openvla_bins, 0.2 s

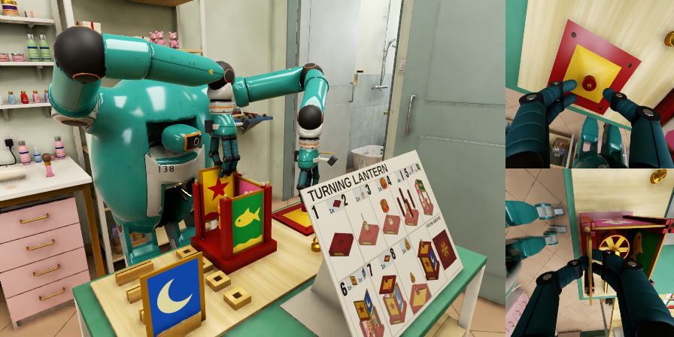R -77 5 820, 1 97 23, 65 17 -74, 0, tips 0 -8 145, 12 7 146, -12 6 147. L 164 79 964, 1 95 30, -48 27 -83, 38, tips 0 28 145, 12 -27 147, -12 -27 146. Base. Camera 459, -1 -95 -30

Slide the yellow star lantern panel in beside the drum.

128 146 134 128 128 128 0 128 128 128 128 128 128 128 128 128 128 128 128 128 128 128 76 128 128 128 128 128 128 128 128 128 128 128 128
